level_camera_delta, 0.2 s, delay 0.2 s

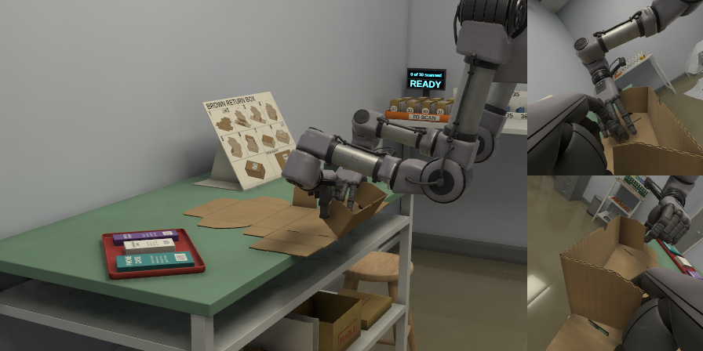R 244 514 2005, -3 100 -2, -49 -3 -87, 96, tips 15 -13 122, 26 106 124, 5 107 125, -16 106 122, -40 102 103. L 168 463 1833, 21 89 41, -28 45 -85, 38, tips 15 -10 113, 24 -82 116, 5 -44 74, -11 -40 66, -27 -38 59. Base. Camera 1379, 0 21 98, 100 0 0

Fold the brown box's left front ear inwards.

R508517498502501496493t503505501i500501500m500486503r500500500l500500501 L547505507504515498498t500498501i500500500m500500500r500500500l500500500 B500500500
